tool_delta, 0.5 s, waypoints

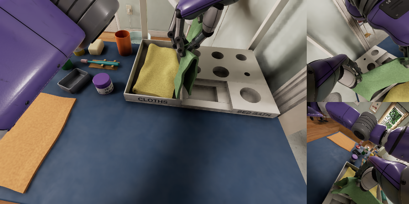R 79 187 269, 0 100 0, -97 0 23, 0, tips 12 46 121, 23 57 126, 4 62 125, -13 53 122. L 138 186 416, 1 100 0, -97 1 23, 0, tips 20 -48 121, 26 -61 126, 4 -61 125, -13 -56 121. Base. Head 8 56. Camera 353, 0 83 56, 100 0 0

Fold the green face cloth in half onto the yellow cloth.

R500501500t507525487i497479490m500489496r500500500 L500501500t499477487i493521491m500508497r500500500 B509500500 E500499
